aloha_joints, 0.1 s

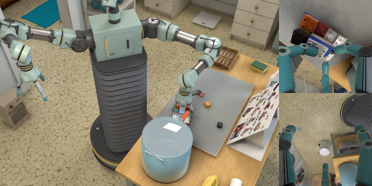R joints 7 114 9 109 -102 118 71, 319 -478 339, 0 0 -100, 0 100 0, 142, tips 0 -82 147, 71 41 147, -71 41 147. L joints 87 51 -96 110 -125 101 59, 458 263 91, -1 1 -100, 85 53 0, 43, tips 0 31 132, 24 -13 126, -27 -15 132. Torso joints 404. Base. Camera 1474 -263 1426, -66 18 -73, 28 96 -1
[1.525, 0.893, -1.677, 1.912, -2.182, 1.754, 1.036, 0.30, 0.000, 0.031, 0.132, 0.024, -0.013, 0.126, -0.027, -0.015, 0.132, 0.114, 1.990, 0.148, 1.894, -1.781, 2.063, 1.233, 1.00, 0.000, -0.082, 0.147, 0.071, 0.041, 0.147, -0.071, 0.041, 0.147, 0.404, 0.000, 0.000, 0.000]

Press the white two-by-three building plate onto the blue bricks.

[1.497, 0.896, -1.678, 1.912, -2.199, 1.719, 1.052, 0.34, 0.000, 0.031, 0.132, 0.030, -0.018, 0.138, -0.026, -0.015, 0.132, 0.103, 1.994, 0.156, 1.890, -1.777, 2.061, 1.233, 1.00, 0.000, -0.082, 0.147, 0.071, 0.041, 0.147, -0.071, 0.041, 0.147, 0.403, 0.000, 0.000, 0.000]
